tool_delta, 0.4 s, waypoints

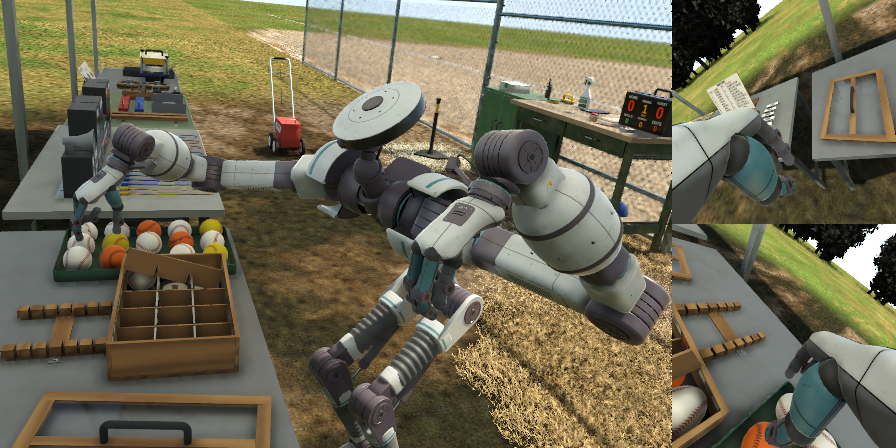R -567 615 1403, 1 100 -1, -73 0 -68, 50, tips 21 9 153, 21 106 154, 9 54 93. L 189 413 786, 1 100 -1, 72 0 70, 15, tips 21 -40 153, 34 -75 155, 9 -76 155. Base. Camera 756, 3 36 93, 100 -10 0

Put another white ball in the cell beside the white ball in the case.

R438528513499499506500t500499500i500500500m500500499 L500500500
